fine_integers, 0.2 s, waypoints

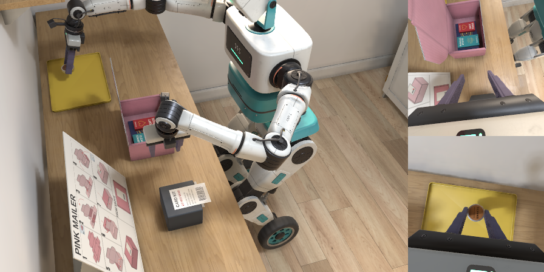R 707 -405 72, 31 -2 -95, -8 -100 0, 50. L 499 239 147, -3 -38 -93, -100 8 0, 70. Base. Camera 748 1175 1199, -26 -65 -72, -93 37 1
70659,-40526,7183,30883,-1307,4901,5011,49873,23862,14722,19172,-20819,3764,7007,0,0,0

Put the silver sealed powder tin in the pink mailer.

70616,-40485,7394,30879,-1300,4915,4018,49863,23862,14732,19173,-20821,3764,7007,0,-7,-3
